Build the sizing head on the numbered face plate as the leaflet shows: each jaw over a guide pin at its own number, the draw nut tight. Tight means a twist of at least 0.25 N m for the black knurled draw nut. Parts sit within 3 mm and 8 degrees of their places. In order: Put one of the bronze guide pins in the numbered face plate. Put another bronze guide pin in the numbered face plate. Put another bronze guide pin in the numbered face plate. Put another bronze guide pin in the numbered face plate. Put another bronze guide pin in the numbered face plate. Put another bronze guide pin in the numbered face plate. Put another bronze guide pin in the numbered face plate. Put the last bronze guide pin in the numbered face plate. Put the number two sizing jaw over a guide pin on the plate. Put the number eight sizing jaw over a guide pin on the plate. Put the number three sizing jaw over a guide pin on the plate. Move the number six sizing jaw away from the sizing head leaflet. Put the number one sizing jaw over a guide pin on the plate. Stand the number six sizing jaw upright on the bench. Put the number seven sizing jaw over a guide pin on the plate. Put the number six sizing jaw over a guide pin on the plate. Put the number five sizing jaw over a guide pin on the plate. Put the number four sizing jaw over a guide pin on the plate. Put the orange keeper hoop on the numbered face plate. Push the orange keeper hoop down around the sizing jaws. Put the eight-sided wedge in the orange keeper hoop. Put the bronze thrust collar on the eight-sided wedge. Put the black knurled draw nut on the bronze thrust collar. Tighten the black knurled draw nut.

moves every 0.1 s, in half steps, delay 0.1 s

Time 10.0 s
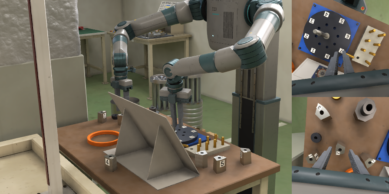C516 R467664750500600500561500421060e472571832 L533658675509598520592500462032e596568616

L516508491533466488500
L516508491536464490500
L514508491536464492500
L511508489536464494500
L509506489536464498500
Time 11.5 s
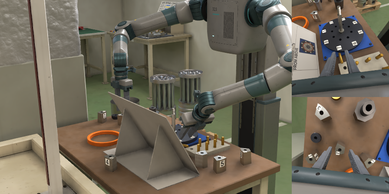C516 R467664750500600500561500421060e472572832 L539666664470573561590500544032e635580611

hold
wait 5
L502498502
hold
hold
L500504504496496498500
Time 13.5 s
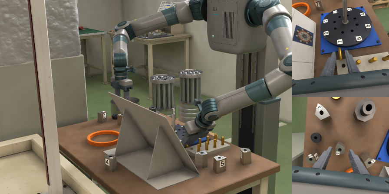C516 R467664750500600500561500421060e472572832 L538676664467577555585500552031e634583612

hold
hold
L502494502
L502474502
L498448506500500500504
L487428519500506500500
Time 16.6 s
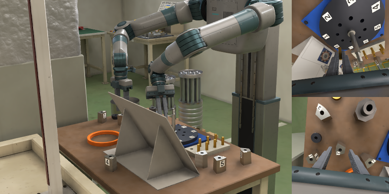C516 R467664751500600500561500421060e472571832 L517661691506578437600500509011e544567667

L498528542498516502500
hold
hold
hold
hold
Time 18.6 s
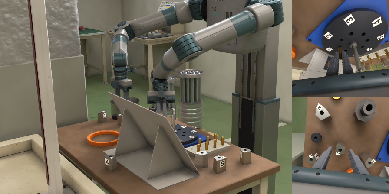C516 R467664751500600500561500421060e472571832 L516668696501577436600500503011e543571672

hold
L502502500
hold
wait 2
L502508500500500500500
L502516500
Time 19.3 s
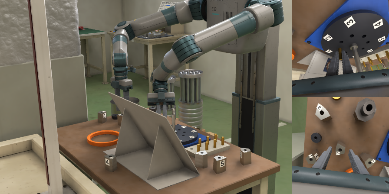C516 R467664751500600500561500421060e472571832 L516669696502577436600500503011e543572673

L502516500
L502510500500500500515
hold
hold
hold
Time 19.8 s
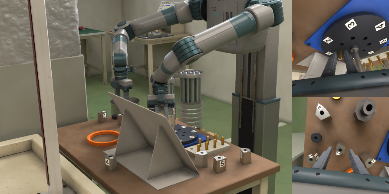C516 R467664751500600500561500421060e472571832 L516671696502577436600500503026e543574673

L504494500
L504472500
L502448498
L493434482
L488434465502500500500
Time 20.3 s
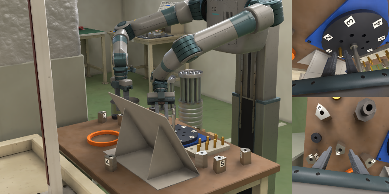C516 R467664751500600500561500421060e472571832 L515664695502577436600500502026e543570671

L495444442508500500500
L506454430518500501500
L524468427530500500500
L543480434542500500503
L555488447548500501500
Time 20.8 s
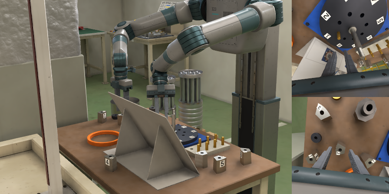C516 R467664750500600500561500421060e472571832 L517657683501585448600500502029e551559651

L564494455550500501500
L570498462552500501500
L576504464552500501500
L586508461552498501500
L598514455548498501500
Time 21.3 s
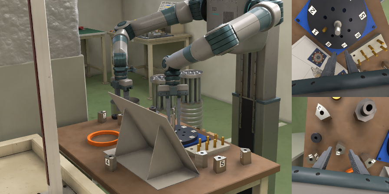C516 R467664751500600500561500421060e472571832 L533657674500599485600500502029e577557624

L607522448538500500500
L613530442526500501500
L601534447
L582534458
L551522473
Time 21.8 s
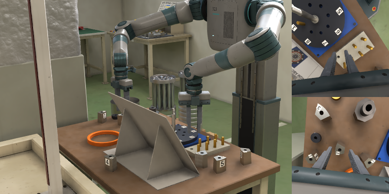C516 R468664750500600500561500421060e472571832 L553664663500600500600500502029e607559610

hold
hold
L504500500
hold
hold
hold
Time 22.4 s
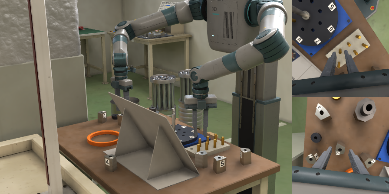C516 R467664750500600500561500421060e472571832 L555665662500600500600500502029e610560609

L502516502
L500532502
L500544502e486524509
L500544502e486522509
L502530502
hold
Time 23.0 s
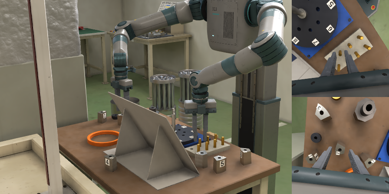C516 R467664750500600500561500421060e472571832 L554672662500600500600500502029e608564611

L502504502
L502500502500500500478
hold
hold
hold
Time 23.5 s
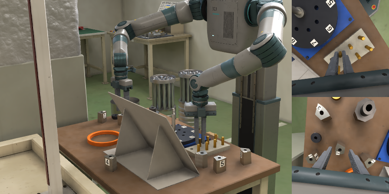C516 R467664750500600500561500421060e472571832 L554673662500600500600500502011e608564611

L502494502
L502476502
L500454502500500500504
L489436511
L475426521
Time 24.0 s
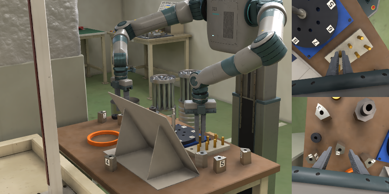C516 R467664750500600500561500421060e472571832 L554667663500600500600500502011e608561610

L452424539
L433424552500500500500e421462522
L415434567
L406444575
L400460581
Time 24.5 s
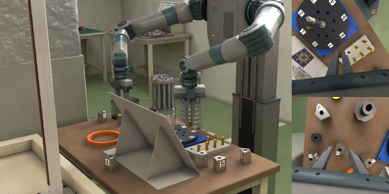C516 R467664750500600500561500421060e472571832 L538652674501600500600499502011e593555615

L400474585
L403486591e388506572
L411498595e392510578
L425510596
L445524593
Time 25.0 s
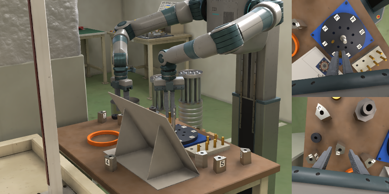C516 R467664750500600500561500421060e472572832 L520651691501600500600499502011e571556629

L472544582
L494558568
L509564552
L514560535
L513542519
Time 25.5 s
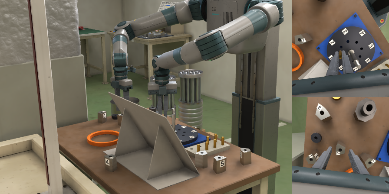C516 R467664751500600500561500421060e472571832 L517662705501600500600499503011e562565639

L509522510
hold
hold
hold
L502504498
L502512498
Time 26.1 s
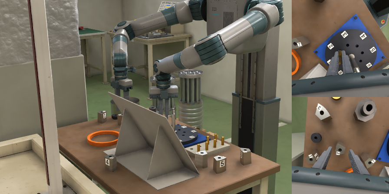C516 R467664751500600500561500421060e472572832 L518665706500600500600500502011e562568640

L502520498
L502524498
L502526500
L504524500
L502518500
